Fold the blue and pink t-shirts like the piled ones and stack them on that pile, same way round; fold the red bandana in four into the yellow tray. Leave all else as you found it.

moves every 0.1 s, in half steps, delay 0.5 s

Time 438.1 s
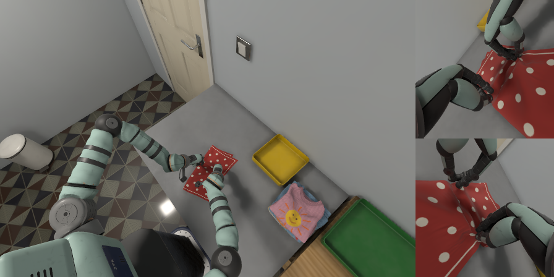C561 R481740334501600503523497597000t513535603i519544605m504545604e487669241 L458735346508600505417510445007t511470603i520450607m502451605e388640351

hold
Lt501500501i499500499
Lt501499500
Lt501501500i500498499m500498499
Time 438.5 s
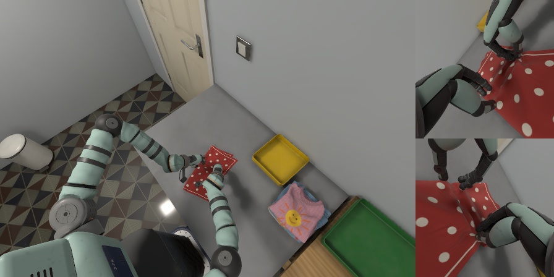C561 R481740334501600503523497597000t513535603i519544605m504545604e487669241 L459735346508600505417510445025t512479604i519442606m503442606e388640351

Lm500498500
Lt500502500
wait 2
L501500497
L501506497
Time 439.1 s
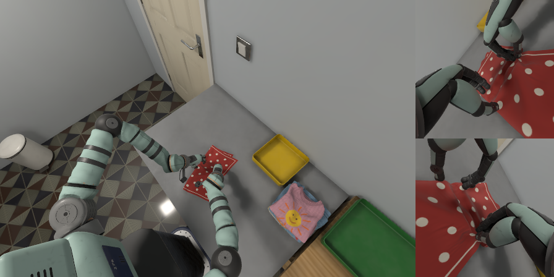C561 R481740334501600503523497597000t513535603i519544605m504545604e487669241 L459735346508600505417510445030t513482604i518439605m503439605e388640351

L499510498
L498514497
L498518497
L499516498
L499510498e511506499
